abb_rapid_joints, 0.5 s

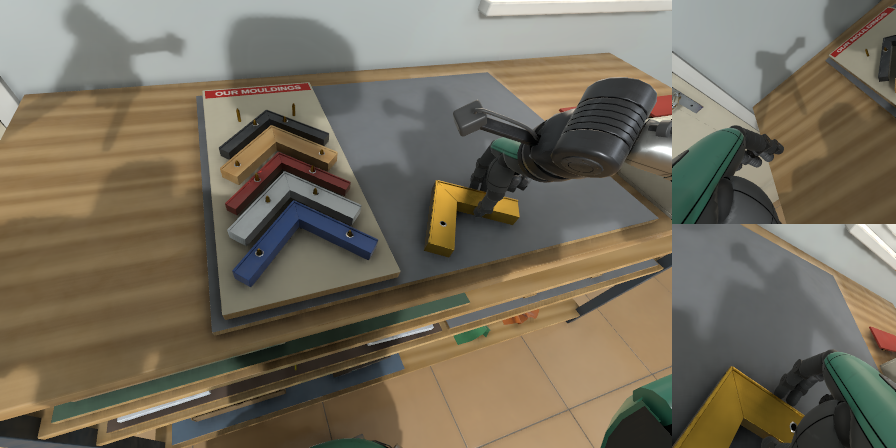R joints 133 98 -120 139 50 -82 77, 439 -360 835, -1 0 -100, 84 -54 -1, 38, tips 15 22 124, 24 75 125, 6 76 125, -10 40 65, -21 39 59. L joints 78 66 -23 136 78 -108 54, 425 233 1020, 0 0 -100, -100 0 0, 96, tips 15 12 123, 21 -106 124, 4 -106 125, -12 -107 122, -28 -104 102. Torso joints 143. Base. Head -17 37. Camera 194 -26 1171, 58 -23 -78, -28 -96 8
T_ROB_R: MoveAbsJ [133.0,97.5,-120.3,138.6,50.1,-81.7,77.2], vmax, fine, tool0;
T_ROB_R: g_MoveTo 38.3;
T_ROB_R: Set_thumb [15.4,22.3,123.9];
T_ROB_R: Set_index [23.5,75.0,125.2];
T_ROB_R: Set_middle [6.2,76.2,125.0];
T_ROB_R: Set_ring [-9.8,40.3,65.0];
T_ROB_R: Set_little [-21.0,38.8,59.1];
T_ROB_L: MoveAbsJ [77.6,65.9,-22.8,135.5,77.6,-108.5,53.6], vmax, fine, tool0;
T_ROB_L: g_MoveTo 96.0;
T_ROB_L: Set_thumb [15.1,12.0,123.1];
T_ROB_L: Set_index [21.1,-105.7,124.2];
T_ROB_L: Set_middle [4.0,-106.2,125.3];
T_ROB_L: Set_ring [-12.5,-106.9,121.5];
T_ROB_L: Set_little [-28.1,-104.4,102.2];
Set_torso [142.6];
Set_base [0.0,0.0,0.0];
Set_head [-17.1,37.2];

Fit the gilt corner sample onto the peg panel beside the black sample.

T_ROB_R: MoveAbsJ [132.9,97.5,-120.3,138.6,50.0,-81.6,77.2], vmax, fine, tool0;
T_ROB_R: g_MoveTo 32.5;
T_ROB_R: Set_thumb [15.4,23.5,124.1];
T_ROB_R: Set_index [23.7,70.6,125.3];
T_ROB_R: Set_middle [6.2,68.4,125.2];
T_ROB_R: Set_ring [-10.5,40.4,65.8];
T_ROB_R: Set_little [-20.7,38.6,59.1];
Set_base [0.0,-0.2,0.0];
